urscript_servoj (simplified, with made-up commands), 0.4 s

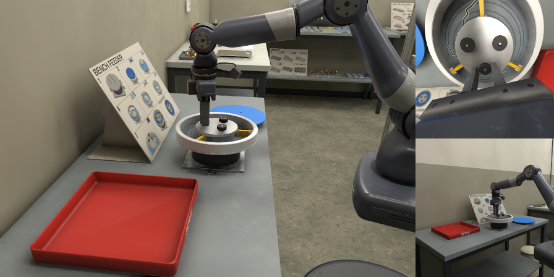R joints -19 47 54 0 80 167, 597 184 118, -1 -1 -100, -53 85 0, 31. Torso joints 455. Camera 216 1001 479, 37 -83 -42, -91 -42 1
servoj([-0.3312, 0.8118, 0.9414, -0.0031, 1.3973, 2.9205])
rq_move(184)
set_torso([0.455])

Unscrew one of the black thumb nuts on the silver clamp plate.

servoj([-0.3290, 0.8080, 0.9478, 0.0036, 1.3884, 2.4790])
rq_move(255)
